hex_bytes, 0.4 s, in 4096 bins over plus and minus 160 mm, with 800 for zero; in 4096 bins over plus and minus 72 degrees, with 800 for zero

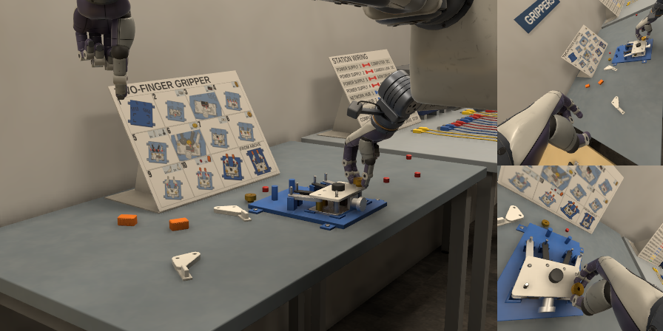R 234 367 1361, -1 100 -1, -47 0 88, 18, tips 15 30 125, 23 64 125, 5 63 125, -10 43 56, -22 42 51. L -175 104 888, 1 100 0, 20 0 -98, 17, tips 15 -25 124, 15 -70 126, 7 -44 74, -10 -40 66, -22 -39 59. Base. Camera 1233, 0 24 97, 100 2 0

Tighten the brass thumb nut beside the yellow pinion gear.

7FA7FD8038057FC90FF68800800800800800800800800800800800800800800800800800800800800800D1F800800800800800800800800800800800800800800800800800800
